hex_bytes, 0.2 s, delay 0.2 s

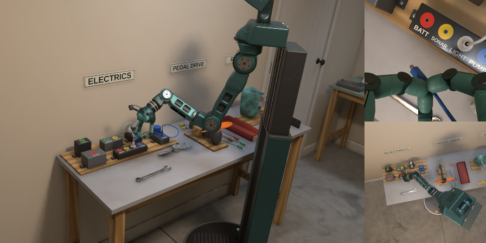R -143 838 1649, -30 94 -16, 70 33 63, 1, tips 0 -5 134, 9 5 138, -9 5 138. Base. Camera 1773, 4 41 91, 100 -9 0

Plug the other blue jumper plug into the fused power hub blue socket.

91F90B7CC5ED7DB9F1FFF80080080080D80680E800800800800800800
